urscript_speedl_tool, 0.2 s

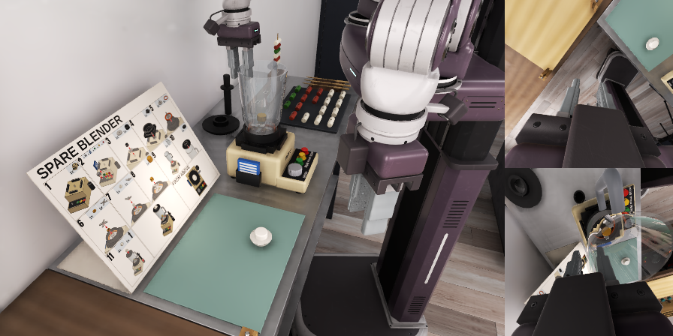R -29 350 897, 6 100 -4, 88 -8 -47, 28. L 144 322 347, 0 100 1, -18 -1 98, 32. Base. Camera 632, 0 58 81, 100 1 0

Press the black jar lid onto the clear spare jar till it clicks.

speedl(in_tool([0.000, 0.003, -0.064, 0.00, 0.00, 0.00]), a=5) # right
rq_move(178) # right
speedl(in_tool([0.000, 0.000, 0.000, 0.00, 0.00, 0.00]), a=5) # left
rq_move(167) # left
set_base([0.000, 0.000, 0.00])
